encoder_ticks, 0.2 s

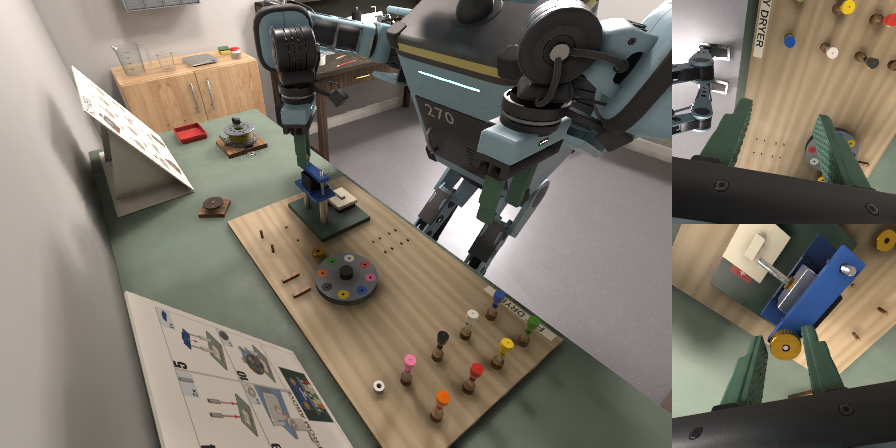R joints 134 26 -94 98 -77 90 -67, 494 -83 163, 1 1 -100, 65 76 1, 31. L joints 147 66 -94 121 111 -103 -34, 398 315 226, -1 0 -100, 100 0 -1, 54. Torso joints 382. Base. Camera 801 510 522, -42 -65 -64, -83 56 -3
3568,2339,980,3168,1174,3070,1282,31,3720,2805,974,3421,3313,878,1664,54,382,0,0,2048

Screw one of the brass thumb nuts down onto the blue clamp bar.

3548,2337,1003,3165,1159,3091,964,31,3719,2805,972,3422,3311,879,1663,54,384,0,0,2048
